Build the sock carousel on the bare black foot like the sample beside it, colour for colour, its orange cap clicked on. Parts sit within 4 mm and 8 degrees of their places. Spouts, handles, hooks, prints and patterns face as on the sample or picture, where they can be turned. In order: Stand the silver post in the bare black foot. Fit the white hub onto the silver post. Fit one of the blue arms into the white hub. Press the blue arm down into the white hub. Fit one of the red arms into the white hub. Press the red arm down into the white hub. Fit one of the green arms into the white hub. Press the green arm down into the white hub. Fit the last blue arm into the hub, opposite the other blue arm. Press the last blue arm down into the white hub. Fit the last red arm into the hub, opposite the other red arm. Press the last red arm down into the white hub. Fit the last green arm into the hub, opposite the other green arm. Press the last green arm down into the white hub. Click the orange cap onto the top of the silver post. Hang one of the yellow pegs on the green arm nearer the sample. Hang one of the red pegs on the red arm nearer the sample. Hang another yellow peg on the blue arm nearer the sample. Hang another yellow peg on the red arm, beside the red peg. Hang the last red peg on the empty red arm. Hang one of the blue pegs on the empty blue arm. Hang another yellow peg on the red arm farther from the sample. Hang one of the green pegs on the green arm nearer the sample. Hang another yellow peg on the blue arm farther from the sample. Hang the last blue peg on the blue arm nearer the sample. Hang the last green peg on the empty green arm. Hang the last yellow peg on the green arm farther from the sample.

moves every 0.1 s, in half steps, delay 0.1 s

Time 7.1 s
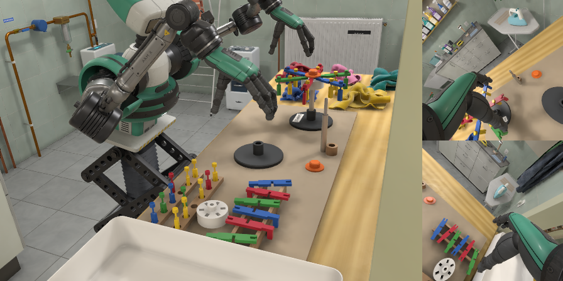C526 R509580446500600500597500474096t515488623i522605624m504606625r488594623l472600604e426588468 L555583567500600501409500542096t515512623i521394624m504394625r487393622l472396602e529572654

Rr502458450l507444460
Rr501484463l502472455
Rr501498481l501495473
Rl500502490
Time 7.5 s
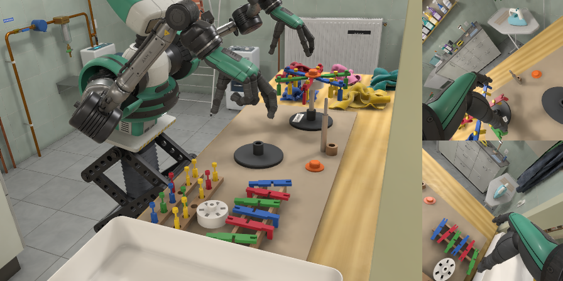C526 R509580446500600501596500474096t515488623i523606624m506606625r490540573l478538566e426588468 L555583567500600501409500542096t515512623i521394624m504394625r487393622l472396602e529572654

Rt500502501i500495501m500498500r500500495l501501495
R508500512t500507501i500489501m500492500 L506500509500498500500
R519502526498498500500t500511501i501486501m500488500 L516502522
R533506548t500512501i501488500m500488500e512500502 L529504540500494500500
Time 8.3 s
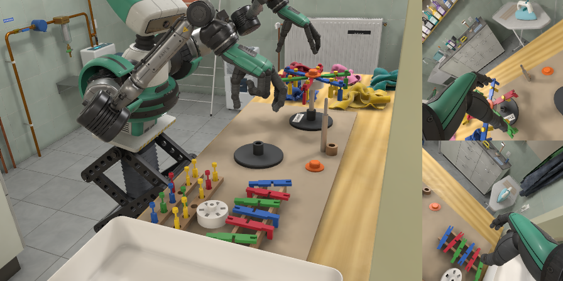C526 R521583462500600500597500476060t515508624i524582626m506585625r490540566l479539560e434588470 L566585581500600500406500535096t515512623i521394624m504394625r487393622l472396602e527576665

R562514586500498500500t500511500i500488500m500488500 L558518577500490500500
R563514584500498500500t500509500i500494500m500489500 L551522570500490500500
R563514584t500508500i500496500m500495500e553492523 L541526557500492500500e486514538
R563514584500498500500t500503500m500497500 L529524538500494500500
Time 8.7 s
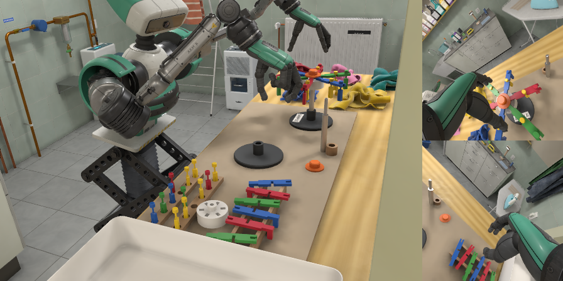C526 R535586481500600499597500477034t515521625i524570626m506570625r490540566l479539560e446587474 L577590596500600500404500528096t515512623i521394624m504394625r487393622l472396602e525581674

R562516586500496500500 L514520521500496498500
R563516584t500504499i500497499m500496499 L504512509
R563518584498498500500t500502500i500500499m500499500 L502504502500498500500
R563518584498498500500i500501500
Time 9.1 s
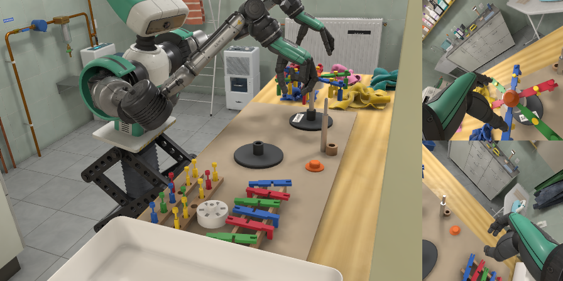C526 R548590499499600499598501479027t515525624i524567625m506567625r490540566l479539560e459586482 L580593601500600500403500525096t515512623i521394624m504394625r487393622l472396602e524582676

R561518584e550492547
R561522584500496498500e549492551 L498500500
R561522584e552494557
R561526584500498500500e552496566
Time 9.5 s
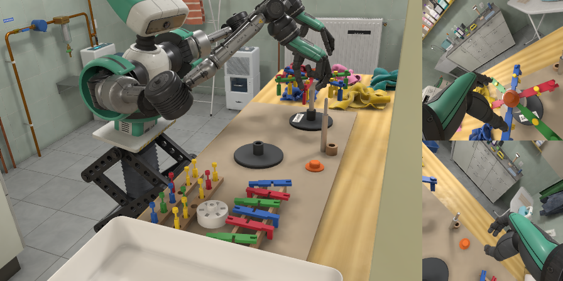C526 R562594518499600499598500481028t515525625i524569625m506568625r490540566l479539560e471585494 L580593601500600500403500525096t515512623i521394624m504394625r487393622l472396602e524582676

R559532581498498500500e548498567
R553534572
R541538557500498498500
R524536533500498498500
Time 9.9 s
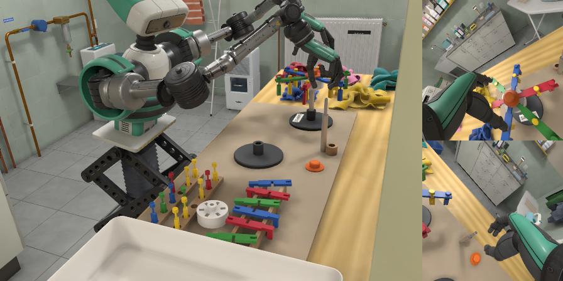C526 R574601534499600498598501483028t515525625i524569625m506568625r490540566l479539560e479585507 L581594601500600500403500525096t515512623i521394624m504394625r487393622l472396602e524582676

R510530512
R500518500
R498506498
hold
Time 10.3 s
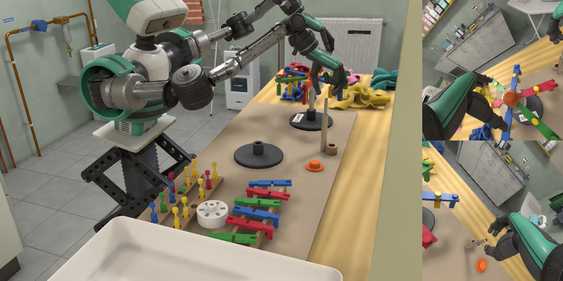C526 R576607537500600498599500483028t515525625i524569625m506568625r490540566l479539560e480588508 L580593601500600500403500525096t515512623i521394624m504394625r487393622l472396602e524582676

hold
hold
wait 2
R500510502502500500500
R501524504506502499500
